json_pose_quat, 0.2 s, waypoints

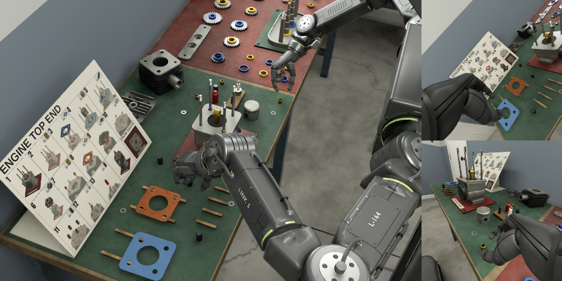R 422 -336 847, -27 50 -82, 87 49 0, 16, tips 12 19 104, 13 59 105, 5 37 63, -8 34 55, -18 33 50. L 457 283 1072, 0 0 -100, -96 27 0, 15, tips 13 -20 104, 12 -59 105, 6 -36 62, -8 -34 56, -18 -33 50. Base. Camera 170 928 1954, 25 -64 -73, -93 -37 1
{"right": {"position": [0.422, -0.336, 0.847], "rotation": [0.257, -0.483, -0.823, -0.154], "gripper": 0.016, "thumb": [0.012, 0.019, 0.104], "index": [0.013, 0.059, 0.105], "middle": [0.005, 0.037, 0.063], "ring": [-0.008, 0.034, 0.055], "little": [-0.018, 0.033, 0.050]}, "left": {"position": [0.457, 0.283, 1.072], "rotation": [0.001, 0.603, -0.797, 0.000], "gripper": 0.015, "thumb": [0.013, -0.020, 0.104], "index": [0.012, -0.059, 0.105], "middle": [0.006, -0.036, 0.062], "ring": [-0.008, -0.034, 0.056], "little": [-0.018, -0.033, 0.050]}, "base": [0.000, 0.000, 0.000]}

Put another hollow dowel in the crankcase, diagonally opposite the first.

{"right": {"position": [0.423, -0.330, 0.843], "thumb": [0.012, 0.020, 0.105], "index": [0.012, 0.059, 0.105], "ring": [-0.008, 0.034, 0.056], "little": [-0.017, 0.033, 0.050]}, "left": {"index": [0.012, -0.060, 0.105], "ring": [-0.008, -0.033, 0.056]}, "base": [0.000, 0.000, 0.001]}
